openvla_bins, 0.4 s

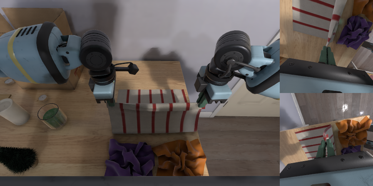R 214 33 478, 1 63 78, 4 78 -63, 7. L -99 32 479, 1 62 78, 4 78 -62, 2. Base. Head 0 52. Camera 1344, 0 -62 -78

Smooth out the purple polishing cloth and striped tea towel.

128 116 162 128 128 128 13 128 115 163 128 128 128 0 128 128 128 128 128
